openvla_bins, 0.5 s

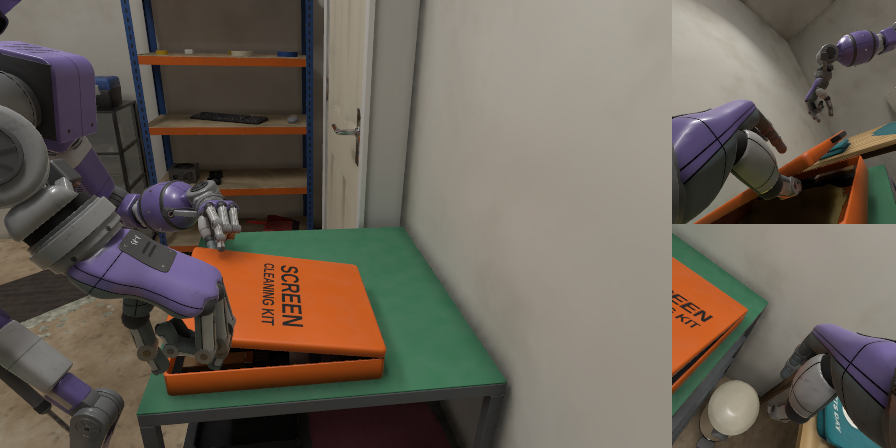R -138 125 392, -2 91 41, 99 -3 13, 20, tips 15 22 125, 15 71 126, 6 44 75, -10 40 66. L -206 50 737, 25 82 -51, -37 57 74, 22, tips 15 -21 125, 15 -73 125, 6 -44 74, -10 -41 66. Base. Camera 448, 2 -91 -40

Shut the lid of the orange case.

128 128 128 128 128 128 54 128 128 128 128 128 128 128 128 128 128 128 128 118 139 146 136 140 117 53 129 127 127 128 128 128 128 128 128 128 128 128 128 128 128
